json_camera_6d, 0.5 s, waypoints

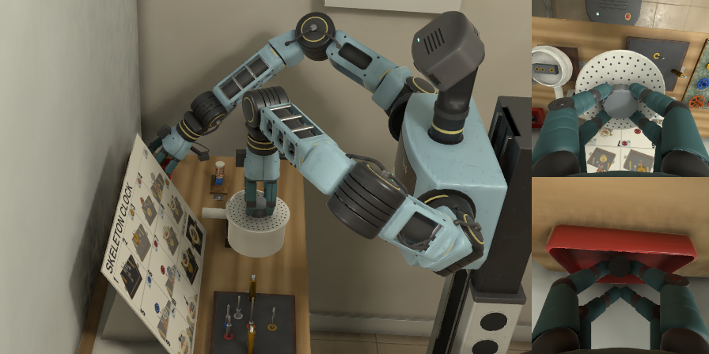R -284 -19 1986, -68 63 36, 13 59 -80, 17, tips 18 -17 130, 19 16 131, -19 6 127, -19 -6 127. L -14 52 1562, -6 80 60, 6 60 -80, 19, tips 19 17 130, 19 -18 130, -19 -18 130, -19 18 130. Base. Camera 1214, 6 -80 -59
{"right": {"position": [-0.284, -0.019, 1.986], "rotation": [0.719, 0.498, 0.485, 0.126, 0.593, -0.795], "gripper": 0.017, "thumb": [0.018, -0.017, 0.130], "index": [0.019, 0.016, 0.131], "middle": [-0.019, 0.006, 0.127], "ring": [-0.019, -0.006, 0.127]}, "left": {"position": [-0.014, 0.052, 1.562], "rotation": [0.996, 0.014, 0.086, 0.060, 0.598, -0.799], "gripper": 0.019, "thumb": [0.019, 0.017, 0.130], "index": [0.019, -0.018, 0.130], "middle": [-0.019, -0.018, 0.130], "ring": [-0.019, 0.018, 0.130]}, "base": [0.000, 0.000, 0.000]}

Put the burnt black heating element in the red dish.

{"right": {"position": [-0.285, -0.017, 1.988], "rotation": [0.721, 0.496, 0.484, 0.126, 0.593, -0.795], "gripper": 0.034, "thumb": [0.018, -0.026, 0.131], "index": [0.019, 0.025, 0.131], "middle": [-0.019, 0.023, 0.131], "ring": [-0.019, -0.023, 0.131]}, "left": {"position": [-0.014, 0.052, 1.562], "rotation": [0.996, 0.013, 0.086, 0.061, 0.598, -0.799], "gripper": 0.004, "thumb": [0.017, -0.007, 0.119], "index": [0.021, 0.024, 0.100], "middle": [-0.017, 0.025, 0.098], "ring": [-0.017, -0.025, 0.097]}, "base": [0.000, 0.000, 0.000]}
